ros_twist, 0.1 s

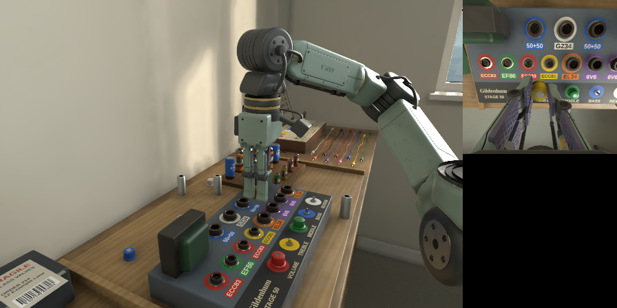R 559 -4 194, 1 0 -100, 1 -100 0, 21. Base. Camera 367 463 432, 45 -83 -32, -88 -47 -1

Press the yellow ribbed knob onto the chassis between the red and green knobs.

twist: {linear: {x: -0.145, y: -0.059, z: -0.139}, angular: {x: 0.00, y: 0.00, z: 0.00}}
gripper: {position: 0.000}
cmd_vel: {linear: {x: 0.000, y: 0.000}, angular: {z: 0.00}}
